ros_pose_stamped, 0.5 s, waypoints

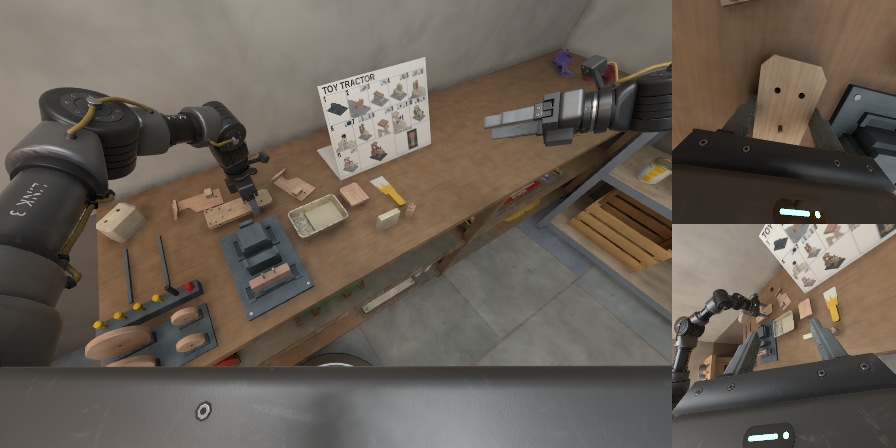R 557 -317 1122, 43 75 -51, 43 -66 -61, 70. L 637 271 802, 0 0 -100, -87 -50 0, 69. Base. Head 0 55. Camera 122 0 1413, 57 0 -82, 0 -100 0
right_pose: {position: {x: 0.5569, y: -0.3166, z: 1.1225}, orientation: {x: -0.860, y: -0.114, z: -0.301, w: 0.395}}
right_gripper: {position: 0.0698}
left_pose: {position: {x: 0.6367, y: 0.2706, z: 0.8019}, orientation: {x: 0.866, y: -0.499, z: 0.000, w: 0.001}}
left_gripper: {position: 0.0688}
base: {forward: 0.0000, left: 0.0000, turn_left: 0.000}
head: {pan: -0.002, tilt: 0.959}

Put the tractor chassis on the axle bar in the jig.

right_pose: {position: {x: 0.5569, y: -0.3168, z: 1.1224}, orientation: {x: -0.860, y: -0.114, z: -0.301, w: 0.395}}
left_pose: {position: {x: 0.6266, y: 0.2664, z: 0.8720}, orientation: {x: 0.850, y: -0.527, z: 0.001, w: 0.000}}
left_gripper: {position: 0.0570}
